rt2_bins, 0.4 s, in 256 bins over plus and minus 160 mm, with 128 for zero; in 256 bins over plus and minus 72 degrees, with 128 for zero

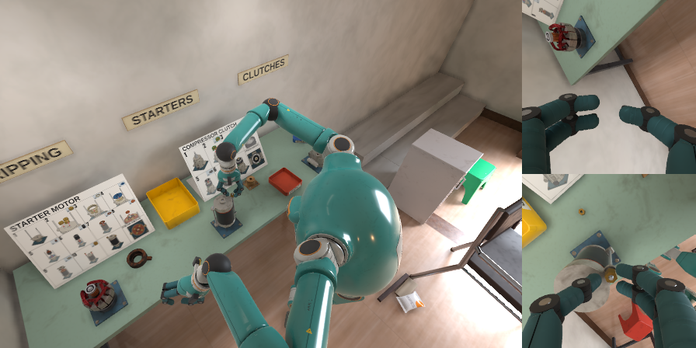R 448 -34 198, 0 0 -100, -89 -45 0, 16, tips 0 -18 145, 12 16 147, -12 16 146. L 425 432 242, 54 27 -79, -76 -25 -60, 20, tips 0 19 130, 12 -18 131, -12 -18 131. Base. Camera 100 606 1087, 22 -65 -73, -95 -32 0

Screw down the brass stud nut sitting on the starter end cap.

0 127 129 128 128 128 208 222 128 128 128 128 128 128 128 128 128 128 128 128 128 128 128 214 128 128 128 128 128 128 128 128 128 128 128 128
